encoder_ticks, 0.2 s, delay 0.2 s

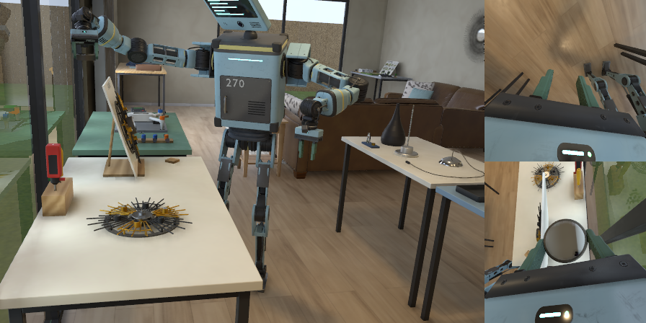R joints 107 60 -50 42 -89 96 -50, 549 -598 479, 54 37 -76, 57 -82 0, 77. L joints 74 64 -79 105 74 -80 -159, 418 363 112, 0 1 -100, -36 -93 -1, 45. Torso joints 498. Base. Camera 2319 515 598, -94 -22 -27, -24 97 5
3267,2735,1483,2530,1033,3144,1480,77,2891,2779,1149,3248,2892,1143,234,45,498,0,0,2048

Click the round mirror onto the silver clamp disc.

3267,2733,1482,2535,1032,3142,1485,67,2889,2779,1149,3240,2894,1146,227,45,498,21,26,2088
